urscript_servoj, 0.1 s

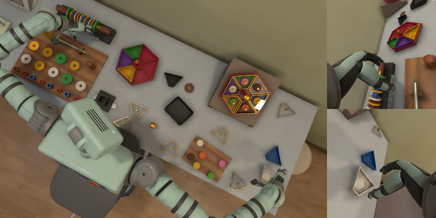R joints 118 131 -128 79 112 -39 -11, 332 -762 88, -7 -25 -97, 95 -30 0, 66, tips 13 2 106, 20 79 106, 5 82 105. L joints 46 96 -25 108 128 -66 -2, 505 337 152, 0 0 -100, -70 71 0, 67, tips 13 1 104, 20 -79 105, 6 -79 105. Torso joints 152. Base. Camera 200 -221 1279, 15 5 -99, 46 -89 2
servoj([2.0570, 2.2890, -2.2383, 1.3773, 1.9590, -0.6735, -0.1893]) # right
rq_move(47) # right
set_thumb([0.013, 0.002, 0.106]) # right
set_index([0.020, 0.079, 0.106]) # right
set_middle([0.005, 0.082, 0.105]) # right
servoj([0.7980, 1.6807, -0.4422, 1.8917, 2.2350, -1.1494, -0.0415]) # left
rq_move(43) # left
set_thumb([0.013, 0.001, 0.104]) # left
set_index([0.020, -0.079, 0.105]) # left
set_middle([0.006, -0.079, 0.105]) # left
set_torso([0.152])
set_base([0.000, 0.000, 0.0000])

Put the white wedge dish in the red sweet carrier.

servoj([2.1015, 2.2744, -2.3402, 1.3633, 1.9578, -0.6008, -0.2199]) # right
rq_move(22) # right
set_thumb([0.013, -0.004, 0.104]) # right
set_index([0.020, 0.083, 0.106]) # right
servoj([0.8068, 1.6868, -0.4544, 1.8930, 2.2387, -1.1433, -0.0455]) # left
set_base([0.000, 0.000, 0.0002])
